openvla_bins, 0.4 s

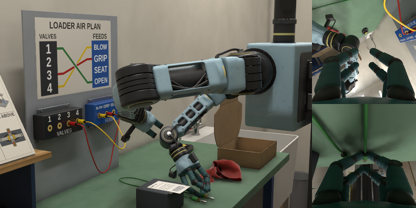R 159 293 1570, 52 79 -34, 66 -12 74, 6, tips 18 -8 129, 19 14 129, -19 5 130, -19 -5 130. L -23 70 1563, 23 24 94, -77 -54 33, 23, tips 18 19 131, 19 -19 131, -19 -19 131, -19 19 131. Base. Camera 1444, 0 -99 -15

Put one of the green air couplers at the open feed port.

126 87 131 130 155 131 0 127 127 130 128 130 131 128 131 131 128 125 131 140 137 129 119 159 145 52 128 128 128 128 128 128 128 128 128 128 128 128 128 128 128
